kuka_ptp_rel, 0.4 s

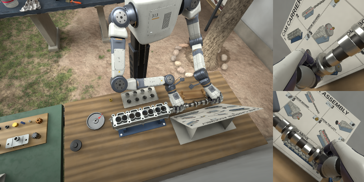R joints 41 23 -86 99 -19 -76 93, 539 -22 71, 41 1 -91, 91 -3 41, 0, tips 16 44 122, 20 56 124, 5 45 122, -13 51 122, -27 54 109. L joints 11 26 -34 98 -24 -53 49, 596 221 70, 40 22 -89, -91 0 -41, 0, tips 16 -41 123, 20 -49 125, 5 -45 122, -12 -69 121, -27 -81 109. Torso joints 826. Base. Camera 721 -444 950, -44 22 -87, 44 90 1

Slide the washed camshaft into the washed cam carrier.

R: PTP_REL {A1 -0.15, A2 0.38, A3 0.01, A4 0.23, A5 -0.13, A6 0.14, A7 0.08}
R: GRIP(0.1)
R: SET_thumb({thumb_x -0.2, thumb_y -0.9, thumb_z 1.0})
R: SET_index({index_x 0.4, index_y 1.8, index_z 0.2})
R: SET_little({little_x -0.9, little_y 0.0, little_z -0.6})
L: PTP_REL {A1 0.00, A2 -0.24, A3 -0.09, A4 -0.06, A5 -0.22, A6 -0.09, A7 0.03}
L: SET_little({little_x -1.0, little_y 2.0, little_z 0.6})
